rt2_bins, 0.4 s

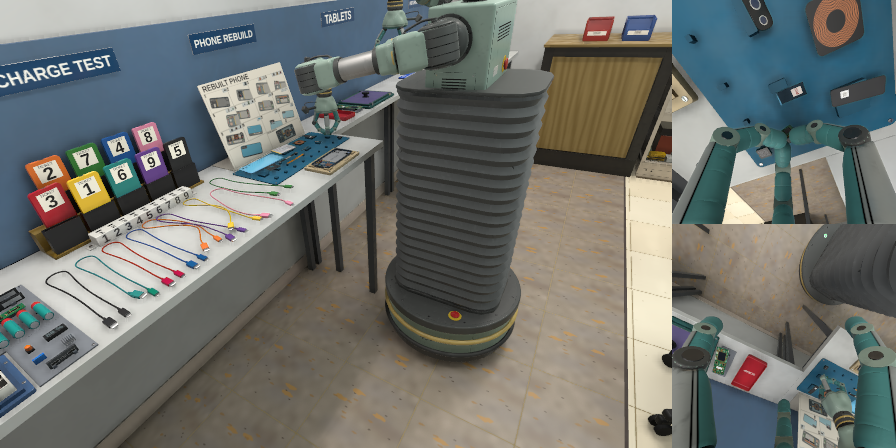R 380 -247 1081, 0 0 -100, 0 100 0, 142, tips 0 -82 147, 71 41 147, -71 41 147. L 534 43 829, 0 0 -100, 99 10 0, 4, tips 0 15 133, 6 -2 132, -7 -5 133. Base. Camera -298 1200 1310, 49 -68 -54, -84 -54 -8

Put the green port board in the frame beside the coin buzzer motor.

0 128 128 128 128 128 128 0 128 128 128 128 128 128 128 128 128 126 130 129 127 128 126 255 128 128 128 128 128 128 128 128 128 128 128 128
